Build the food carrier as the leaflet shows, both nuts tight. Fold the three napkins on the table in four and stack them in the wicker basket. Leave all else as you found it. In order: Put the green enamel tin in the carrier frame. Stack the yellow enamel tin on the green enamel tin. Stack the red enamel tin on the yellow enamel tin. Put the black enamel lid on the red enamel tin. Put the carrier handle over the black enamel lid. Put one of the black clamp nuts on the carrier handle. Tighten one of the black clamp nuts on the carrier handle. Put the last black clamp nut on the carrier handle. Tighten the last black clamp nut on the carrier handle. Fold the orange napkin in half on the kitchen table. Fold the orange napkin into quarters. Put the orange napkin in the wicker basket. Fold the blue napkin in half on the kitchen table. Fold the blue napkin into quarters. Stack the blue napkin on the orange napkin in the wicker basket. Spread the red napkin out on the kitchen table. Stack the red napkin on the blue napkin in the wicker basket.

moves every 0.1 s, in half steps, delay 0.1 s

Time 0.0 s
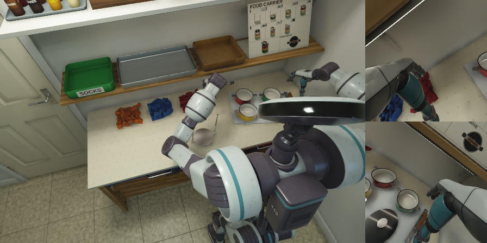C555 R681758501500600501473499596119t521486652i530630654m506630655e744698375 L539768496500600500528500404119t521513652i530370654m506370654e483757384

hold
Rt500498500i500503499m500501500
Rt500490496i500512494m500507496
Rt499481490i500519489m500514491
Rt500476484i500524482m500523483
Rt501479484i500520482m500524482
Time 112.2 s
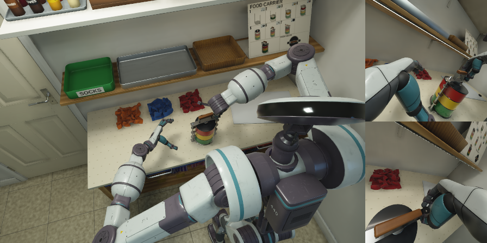C555 R547757444500600500545500589019t522538653i534576654m509578655e636669457 L481770418584547526520517404119t521530642i530354643m506353644e429729269

L554504497492474473500
L557504499493474475500
L558502502493476475500
L566504512495482481500
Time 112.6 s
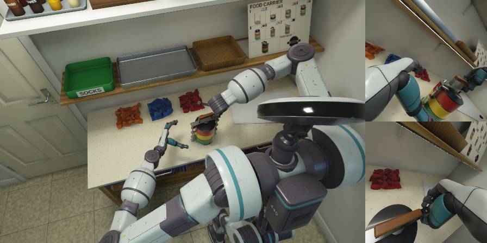C555 R547757444500600500545500589019t522538653i534576654m509578655e636669457 L491771418586534538538507408119t521530642i530354643m506353644e433732264

L573508520497488486500
L575516531497494492500
L573522538499498498500e483516576
L560520536e488518568
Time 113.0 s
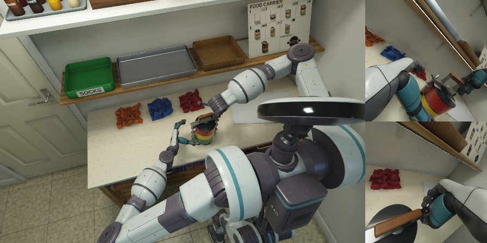C555 R547756444501600500545500589019t522538653i534576654m509578655e636669457 L507773424585525545547500412119t521530642i530354643m506353644e431735272

L546518526e495514551
L529510515e495506534
L518504508e497502520
L510504503e496500512
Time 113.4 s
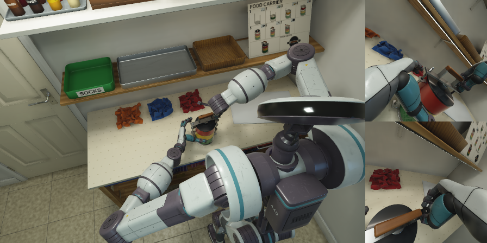C555 R547756444501600500545500589019t522537653i534576654m509578655e636669456 L515776429585526546547500412119t521530642i530354643m506353644e430739283

L505500502e498500507
Le499500503
hold
hold
L509502507t500497502i500504503m500504503
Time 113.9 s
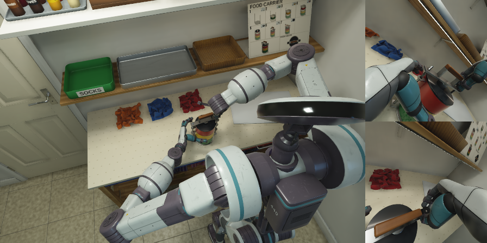C555 R547757444500600500545500589019t522538653i534576654m509578655e636669457 L517777429585526546547500412119t521530642i530354643m506353644e430739285

L517506513t500496502i500502501m500501500
L519506512t500494502i500504502m500503501
L516506509t500499501i500503502m500503502
L511502507t500497502i500504503m500506504
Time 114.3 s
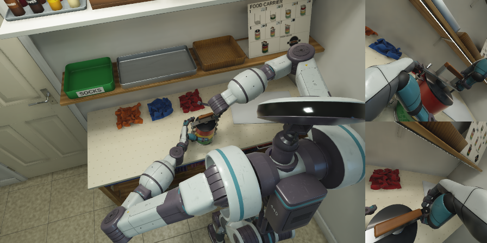C555 R547757444501600500545500589019t522537653i534576654m509578655e636669457 L519777431585526545547500412119t521528644i530356645m506355645e430740288

L507502502t500494504i500504503m500506504
L503500501t500496502i500505503m500505503
Li500505503m500504503
Li500505503m500504503
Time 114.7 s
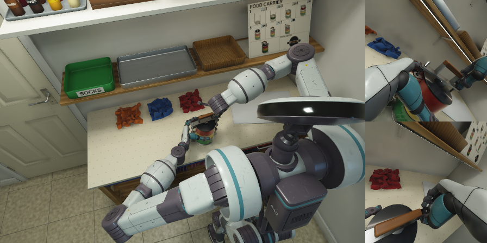C555 R547757444500600500545500589019t522538653i534576654m509578655e636669457 L521778432585526545547500412119t521522647i530361648m506362650e430741290

Lt500498502i500505503m500505503
Lt500495504i500507504m500507503
Lt500491505i500509504m500509502
Lt500489504i500501500m500510501
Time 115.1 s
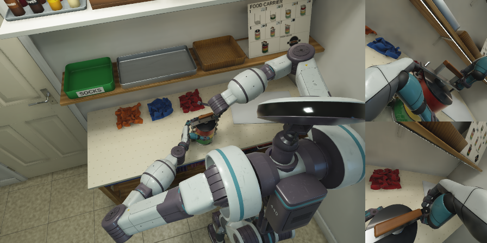C555 R547757444500600500545500589019t522538653i534576654m509578655e636669457 L521778432585526545547500412119t521520649i530367652m506367653e430741290

Lt501488503m500499500
Rt502523493i498491497m499488495 Lt500489502
Rt501520494i498493498m499489496 Lt500494500
R500500500t501518495i499494498m499490496 Lt500498501i500504502m500503501
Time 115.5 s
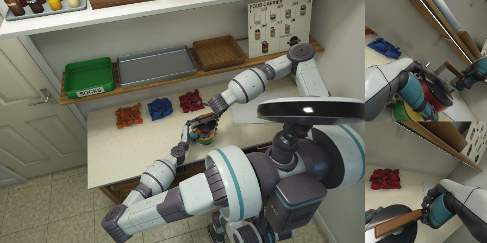C555 R547757444501600500544500590019t521538653i534576654m509578655e636669457 L521778432585526546547500412117t522507653i530370653m506371654e430741290

Lt500493502i500508503m500506501
Ri499493498m500490496 Lt500487503i500511503m500508501
Lt500485502i500512503
hold
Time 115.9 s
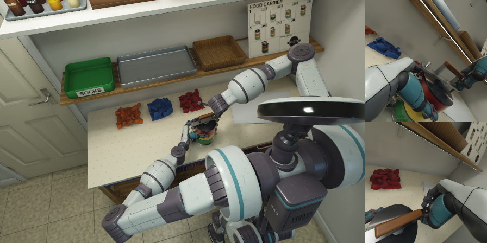C555 R547757444501600500544500590020t521537653i534576654m509578655e636669457 L521778432585526546547500412113t521506654i530371654m506373655e430741290

Li500511503
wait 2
Rt501509498i499497499m500495498
Rt501500500i500499500m500499500
Rt500499500i500501500m500501500
hold
Rt500499500i500501500m500501500
Ri500501500m500501500
Rt500495500i500505500m500505500
Rt500492500i500509500m500509500
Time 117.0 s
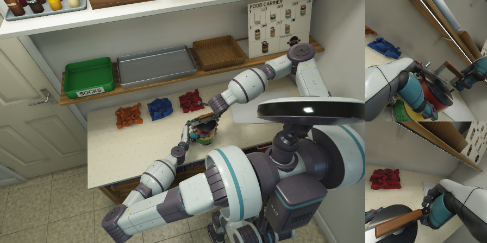C555 R547757444500600500544500590025t521535653i534579655m509581655e636669457 L521778432585526546547500412113t521505654i530371654m506373655e430741290

Ri500509500m500509499
Rm500505500
Rm500501500
hold
hold
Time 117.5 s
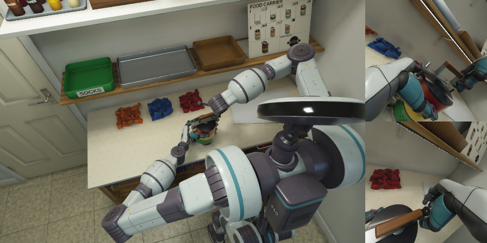C555 R547757444500600500544500590042t521527653i534588655m509589655e636669457 L521778432585526546547500412113t521505654i530371654m506373655e430741290

hold
R502500499501484502500e512486498
R504500499501468502500
R506498498500462500500
R506500498500462500500 Lt501487502
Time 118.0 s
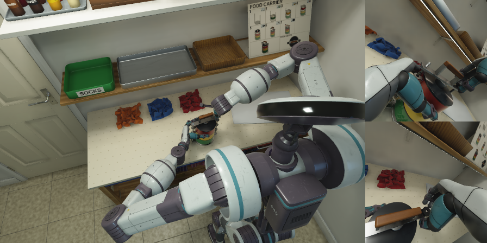C555 R547757444500600500531500595042t521527653i534588655m509589655e639667456 L521778432585526546547500412113t521505654i530371654m506373655e430741290

R502498499498460501500
R504500499498460501500e544482493
R504500501501462502500
R502500499499462503500
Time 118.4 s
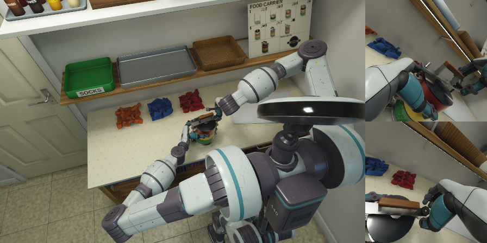C555 R548756443501600500505500600042t521527653i534588655m509589655e647664455 L521778432585526546547500412113t521505654i530371654m506373655e430741290

R502500499499462503500e547488489
R502500499499462503500
R502498499499462503500
R504500501498462501500
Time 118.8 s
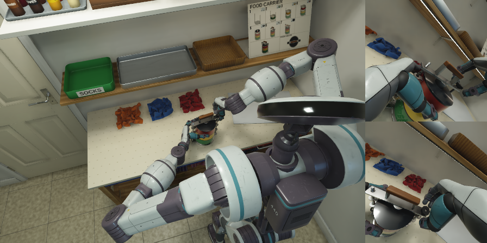C555 R548756443500600500474500597042t521527653i534588655m509589655e656661453 L521778432585526546547500412113t521505654i530371654m506373655e430741290

R503500501500460500500e547488488
R502500499499460503500
R502500499499462503500
R503500501499462503500e539488484
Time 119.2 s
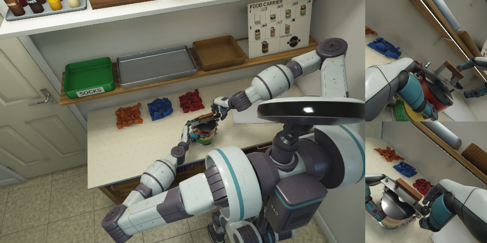C555 R548756443501600500447500585042t521527653i534588655m509589655e665659451 L521778432585526546547500412113t521505654i530371654m506373655e430741290

R503500501498462501500
R503498501498464501500
R502500499499478503500
hold
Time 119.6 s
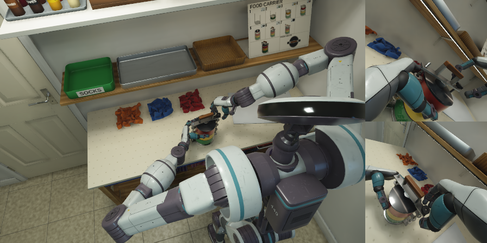C555 R549756443501600500428500570042t521527653i534588655m509589655e672656448 L521778432585526546547500412113t521505654i530371654m506373655e430741290

hold
hold
R496500501
Rt500503500i500498500m500498500
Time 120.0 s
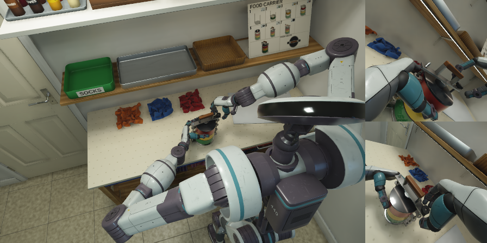C555 R549756443500600500426500567042t521527653i534588655m509589655e673657448 L521778432585526546547500412113t521505654i530371654m506373655e430741290

R496500501t500506500i500495500m500494500
Rt500506500
Rt500506500i500495500m500494500
Rt500505500i500495500m500494500
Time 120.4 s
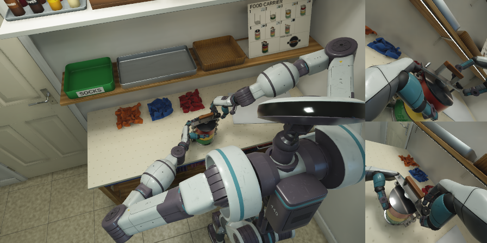C555 R548756444500600500426500567031t521532653i534584655m509584655e673657448 L521778432585526546547500412113t521505654i530371654m506373655e430741290

Rt500504500i500495500m500494500
Rt500505500i500495500m500494500
Rt500505500i500495500m500499500
Rt500505498i499498499m500497498
Rt501514496i498494498m500493497
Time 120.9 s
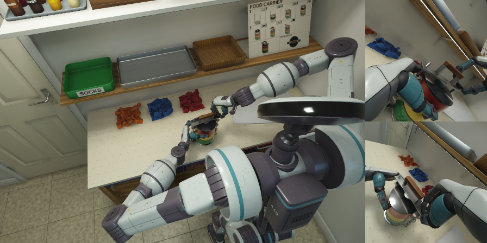C555 R548756444500600500426500567022t521536654i534579655m509578655e673657448 L521778432585526546547500412113t521505654i530371654m506373655e430741290

Rt502522493i498490497m499488495
Rt502517495i499492498m499491497
Rt502517495i499491498m499491497
Rt502517495
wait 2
R500502500499516498500
R500502500499532498500e474508511
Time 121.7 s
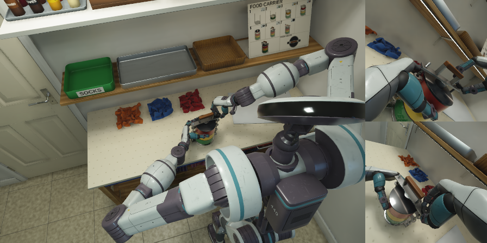C555 R548756444500600500426500567019t521538653i534578655m508577655e673657448 L521778432585526546547500412113t521505654i530371654m506373655e430741290

R500502500500538500500
R500502500502540499500t502520494i498490497m500491496
R500502500501540497500t502523492i498489496m500490495e455508516
R500502500499540498500t502525492i498488496m500489495
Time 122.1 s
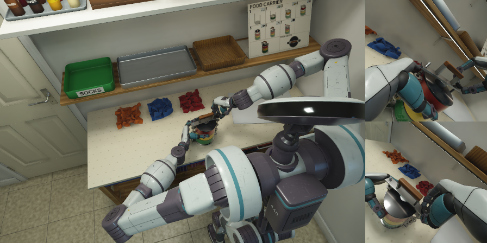C555 R548756444499600500446500584019t521538653i534578655m508576655e667660450 L521778432585526546547500412113t521505654i530371654m506373655e430741290

R498502501500540500500
R500502500502540499500e452506513
R500502500501538497500
R498502501501538497500
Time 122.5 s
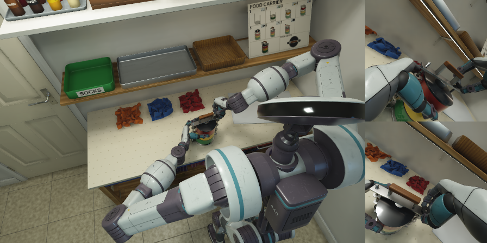C555 R548756443499600500472500596018t520539653i534577654m509576654e659661453 L521778432585526546547500412113t521505654i530371654m506373655e430741290

R498502501499540498500t503522493i498490497m500490496
R499502503499540498500t504525491i497489496m499489495e452510509
R499502503501540497500
R498500501501538497500
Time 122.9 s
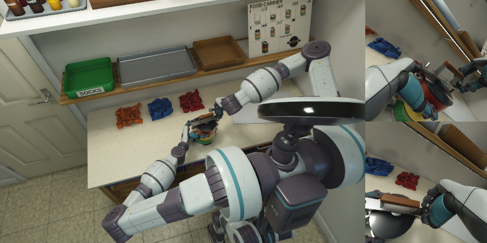C555 R548757443499600500497500600018t520538653i534577654m509576654e650664455 L521778432585526546547500412113t521505654i530371654m506373655e430741290

R498500501501538497500m500489496
R499500503500540500500e460514506
R498500501500540500500
R498500501499536498500e460498502
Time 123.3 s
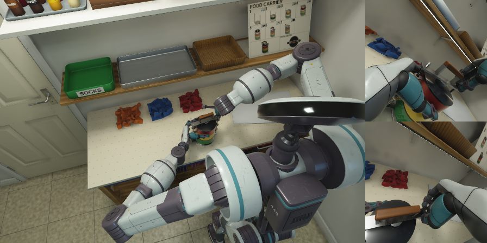C555 R548757443499600500529500596018t521539653i533577654m508576654e641667456 L521778432585526546547500412113t522505654i530371654m506373655e430741290

R498500501501522497500
hold
R500502500500502500500
hold
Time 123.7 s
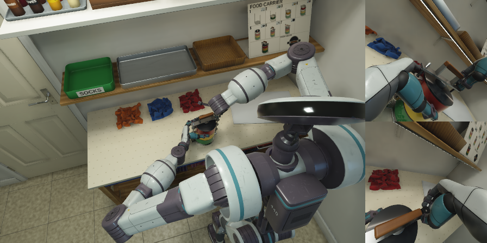C555 R548757444500600501546499589018t521539653i533578654m508577655e636667456 L521778432585526546547500412113t522505654i530371654m506373655e430741290

Rt503518495i499490497m500491497
Rt503517495i499491497m500492497
Rt502513497i499493498m500494498
Rt501505499i499498499m500498499
Rt500500499i499500500m499500500
Rt500500499i499501500m500501500
Ri500501500m500501500
Rt500499500i500501500
R500500500t500498500i500503500m500503500
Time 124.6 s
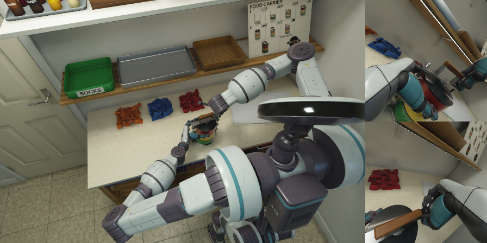C555 R548757444500600500546500589023t520536652i534580654m508578655e636667456 L521778432585526546548500412113t522505654i530371654m506373655e430741290

Rt501493501i500507500m500509500
Rt501490501i500512500m501513500
Rt501492500i500508500
Rt500496500i500503500m501504500
Rt500499500
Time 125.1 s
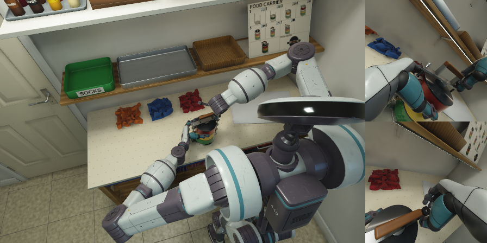C555 R548757444500600500546500589042t521528653i534590655m509590655e636667456 L521778432585526546548500412113t522505654i530371654m506373655e430741289

R500500500500498500500m500498500e500492500
R502498499500484500500e510484498
R502498499500466500500
R504498499498440501500
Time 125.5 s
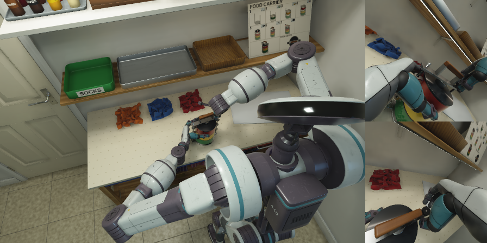C555 R547757444500600500544500590043t521527653i534589654m509590655e636666456 L521778432585526546548500412113t522505654i530371654m506373655e430741290

R503498501498418501500e581468488
R503498501499408503500e595466481
R502498499499406503500
R502500499499404503500e609478472
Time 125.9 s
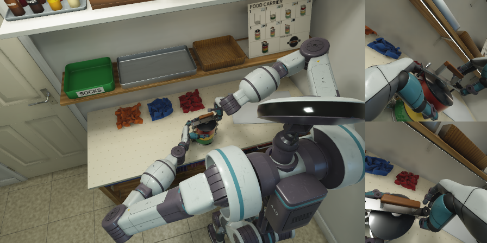C555 R548757444501600500498500600042t521527653i534589654m509589655e650660454 L521778432585526546547500412113t522505654i530371654m506373655e430741290

R502500499499408504500
R503496501498428505500e577480472
R504498501497452503500
R503498501499476503500
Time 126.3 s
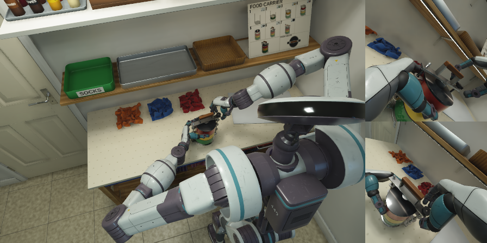C555 R548757443501600501433500574042t521527653i534589654m509589655e668655449 L521778432585526546547500412113t522505654i530371654m506373655e430741289

R500500500499492503500
hold
R501500502t500502500i500499500m500498500
Rt500505500i500496500m500495500
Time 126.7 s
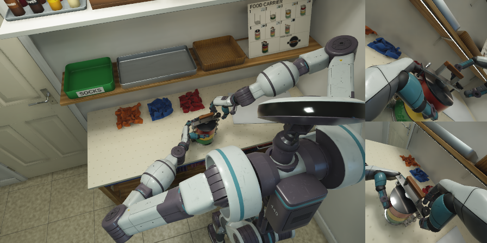C555 R548756443500600500425500566042t521527653i534589654m509589655e672654448 L521778432585526546547500412112t522505654i530371654m506373655e430741290

Rm500494500
Rt500505500i500495500m500494500
Rt500504500i500495500m500494500
Rt500504500m500494500
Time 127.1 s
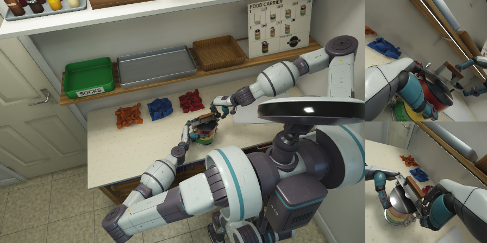C555 R548756444500600500425500566034t521531653i534586654m509584655e672654448 L521778432585526546547500412112t522505654i530371654m506373655e430741290

Rt500504500i500495500m500494500
Rt500504500i500495500m500494500
Rt500505500m500500499
Rt500504499i500499499m500497498
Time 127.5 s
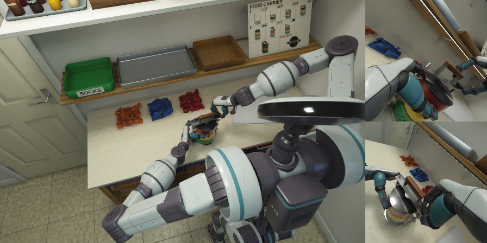C555 R548756444500600500425500566023t521535654i534579655m509578656e672654448 L521778432585526546547500412112t522505654i530371654m506373655e430741290

Rt501514496i499495498m499492496
Rt502522493i498490497m499487495
R500500500500502500500t502517495i499491498m499489496
R500500500500514500500
R499500498500528500500
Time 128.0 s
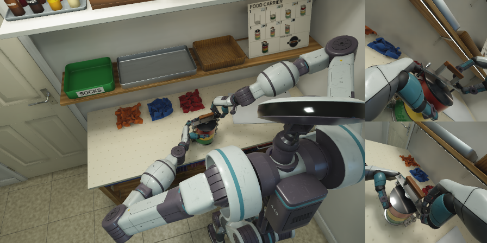C555 R548756444500600500425500567020t521538653i534579654m509577654e672654448 L521778432585526546547500412112t522505654i530371654m506373655e430741290

R499500498500536500500e471512513
R499500498500538500500t502519494i498491497m500490496
R499500498502538499500t502522493i498489497m500488496
R500500500501538497500t502524492i498488496m500487495e456506514
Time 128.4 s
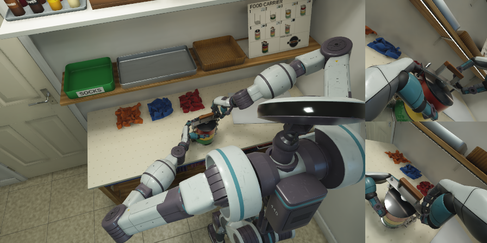C555 R548756444499600500443500582020t522538653i534578654m509577654e667657450 L521778432585526546547500412112t522505654i530371654m506373655e430741290

R498500501501538497500
R497500499499538498500
R497500499500538500500t502522493i498490497m499489495e455506512
R498500501502538499500t502524492i498489497m499487495
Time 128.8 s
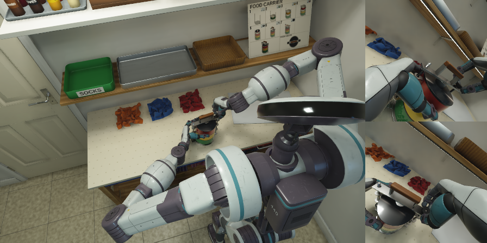C555 R548756444500600500468500595019t521538653i534578654m509576655e659660452 L521778432585526546547500412112t522505654i530371654m506373655e430741290

R497500499501538497500
R497500499499538498500
R498500501499536498500t503524492e456508507
R498500501501536497500
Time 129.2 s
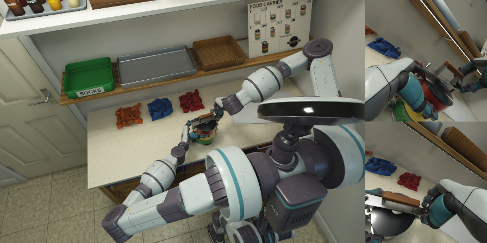C555 R548756444499600500495500600019t521538653i534578654m509576655e651662454 L521778432585526546547500412112t522505654i530371654m506373655e430741290

R498500501501538497500
R497500499500538500500e460512506
R498500501500538500500
R498500501499538498500
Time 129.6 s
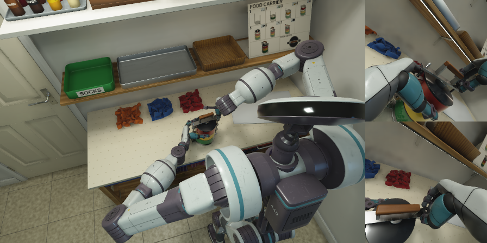C555 R548756444500600500522500598019t522538653i534578654m509576655e643664456 L521778432585526546547500412112t522505654i530371654m506373655e430741290

R496500501499538498500e463512503
R496500499502534499500e460494502
R497500499502522499500
hold
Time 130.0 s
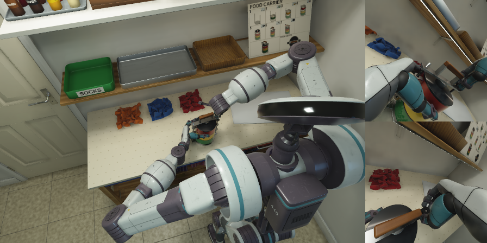C555 R548757444500600500547500588019t522538653i534578654m509576655e636666456 L521778432585526546547500412112t522505654i530371654m506373655e430741290

R498500501
hold
Rt502518494i498491497m499491496
Rt500506499i499497499m500497499
